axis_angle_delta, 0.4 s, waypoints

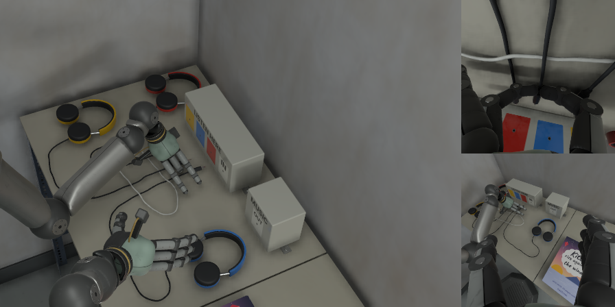R 467 17 1259, 44 72 -54, 84 -54 -2, 126, tips 0 -75 145, 23 74 147, 0 74 147, -23 74 147. L 543 518 851, 37 1 -93, -38 91 -15, 1, tips 0 12 126, 23 -101 131, 0 -7 129, -23 -100 131. Base. Camera 459 -733 2374, 12 64 -76, 99 -11 6

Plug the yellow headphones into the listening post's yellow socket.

right position: 0.0 0.0 0.0
left position: -0.1 0.1 2.2; rotation: -0.53 0.84 -0.09 0.8; gripper: 0.0; thumb: 0.0 -1.2 -0.6; index: 0.0 1.1 0.8; middle: 0.0 2.0 -1.4; ring: 0.0 1.0 0.8
base: 0.0 0.0 0.0
